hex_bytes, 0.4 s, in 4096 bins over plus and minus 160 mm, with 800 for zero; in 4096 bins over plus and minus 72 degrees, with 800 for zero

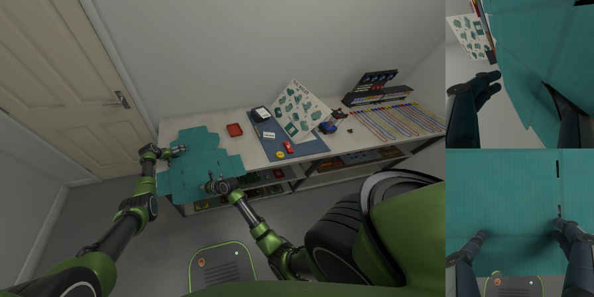R -68 830 387, -13 82 56, 95 -6 31, 110, tips 0 -64 145, 12 63 147, -12 62 147. L -261 788 590, 75 42 51, -52 86 5, 61, tips 0 40 145, 12 -38 146, -12 -38 146. Base. Head -12 52. Camera 843, 0 79 62, 100 0 0

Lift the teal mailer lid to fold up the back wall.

AA87ED8C57EBA227EA2108008008008008008008008008008007F3822800800800826800800800800800800800800800800800800800800
